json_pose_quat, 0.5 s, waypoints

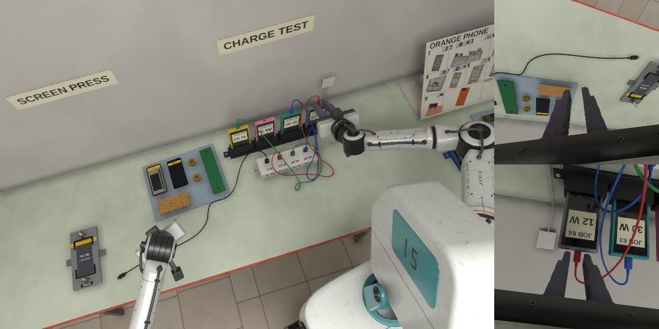R 678 -253 185, 87 -15 -46, 17 98 0, 24. L 489 403 190, 42 11 -90, -25 97 0, 21. Base. Camera 105 226 1215, 42 -13 -90, -44 -90 -7
{"right": {"position": [0.678, -0.253, 0.185], "rotation": [0.517, 0.075, 0.851, -0.043], "gripper": 0.024}, "left": {"position": [0.489, 0.403, 0.190], "rotation": [0.221, -0.122, 0.967, 0.028], "gripper": 0.021}, "base": [0.000, 0.000, 0.000]}

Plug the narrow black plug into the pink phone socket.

{"right": {"position": [0.596, -0.271, 0.228], "rotation": [0.461, 0.088, 0.882, -0.044]}, "left": {"position": [0.498, 0.461, 0.163], "rotation": [0.165, -0.022, 0.986, 0.003]}}
